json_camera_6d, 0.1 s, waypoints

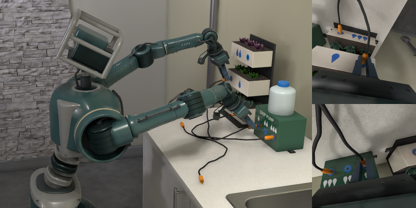R 386 83 2004, 62 64 44, -30 -32 90, 13. L 312 -120 2219, 39 83 40, -29 -31 91, 13. Base. Camera 791, 2 -94 -33
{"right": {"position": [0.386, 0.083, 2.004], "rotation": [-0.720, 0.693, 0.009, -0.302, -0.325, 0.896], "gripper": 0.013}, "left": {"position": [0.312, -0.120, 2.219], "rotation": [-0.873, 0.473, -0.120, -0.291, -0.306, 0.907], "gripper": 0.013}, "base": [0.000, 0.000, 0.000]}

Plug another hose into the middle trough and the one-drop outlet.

{"right": {"position": [0.392, 0.084, 2.006], "rotation": [-0.716, 0.698, 0.012, -0.303, -0.326, 0.895], "gripper": 0.000}, "left": {"position": [0.320, -0.128, 2.219], "rotation": [-0.866, 0.486, -0.115, -0.291, -0.305, 0.907], "gripper": 0.000}, "base": [0.001, 0.000, 0.000]}
